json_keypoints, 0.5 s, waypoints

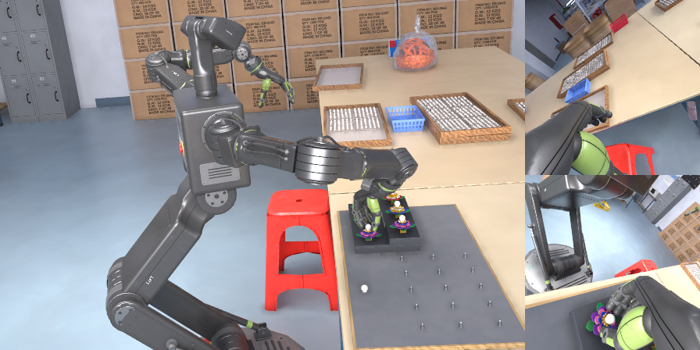R 378 -279 74, 0 0 -100, -42 91 0, 24, tips 15 27 124, 21 66 125, 4 66 125, -13 67 121, -27 68 109. L 314 456 254, 0 0 -100, -100 0 0, 96, tips 15 12 123, 21 -106 124, 4 -106 125, -13 -107 122, -28 -104 102. Base. Camera -154 -1725 815, 17 92 -35, 97 -21 -9
{"right": {"points": [378.6, -278.8, 193.6, 387.6, -298.7, 73.5, 369.3, -258.7, 73.6], "thumb": [14.6, 27.4, 124.4], "index": [20.7, 66.4, 125.1], "middle": [4.1, 66.3, 125.0], "ring": [-12.9, 67.2, 121.5], "little": [-27.2, 68.5, 109.4]}, "left": {"points": [314.0, 455.8, 374.1, 256.0, 455.8, 254.1, 372.0, 455.8, 254.1], "thumb": [15.0, 12.0, 123.1], "index": [21.1, -105.6, 124.2], "middle": [4.0, -106.2, 125.3], "ring": [-12.6, -106.9, 121.5], "little": [-28.2, -104.4, 102.2]}, "base": [0.0, 0.0, 0.000]}

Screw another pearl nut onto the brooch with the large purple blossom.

{"right": {"points": [381.9, -275.9, 193.6, 402.6, -283.2, 73.6, 360.6, -269.4, 73.7], "thumb": [13.4, 27.6, 124.4], "index": [20.7, 66.5, 125.1], "middle": [4.1, 66.4, 124.9], "ring": [-12.9, 66.8, 121.5], "little": [-27.1, 68.7, 109.5]}, "left": {"points": [314.2, 456.1, 373.5, 256.2, 456.2, 253.5, 372.2, 456.2, 253.5]}, "base": [0.2, 0.4, 0.000]}
